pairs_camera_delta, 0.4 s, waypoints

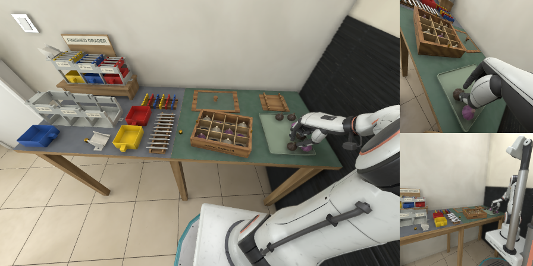R 447 36 679, -4 58 81, -51 -71 49, 4, tips 21 48 176, 22 85 179, 9 61 106, -14 57 94, -30 56 85. Base. Camera 614, 0 -64 -77

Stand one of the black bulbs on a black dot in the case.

position x=+0 y=+5 z=+7 rotation rx=+0.2 ry=-0.4 rz=+0.3 grip=-4 thumb thumb_x=+0 thumb_y=+7 thumb_z=+1 index index_x=+2 index_y=-11 index_z=+0 middle middle_x=+0 middle_y=+0 middle_z=+0 ring ring_x=+0 ring_y=+0 ring_z=-1 little little_x=+0 little_y=+0 little_z=+0 | base forward=+0 left=+0 turn_left=+0.0
